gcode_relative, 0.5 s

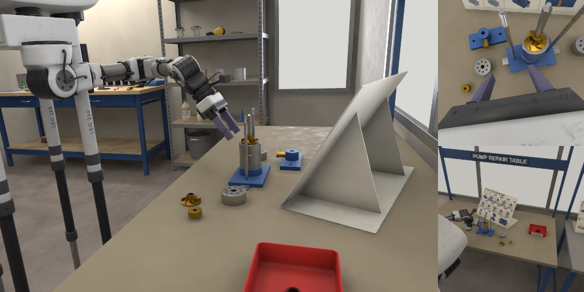R 673 278 111, 54 20 -81, 35 -94 0, 72. Base. Camera 1200 -474 322, -59 76 -26, 80 60 -5

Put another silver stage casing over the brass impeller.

G91 G1 X0.6 Y92.0 Z-48.9
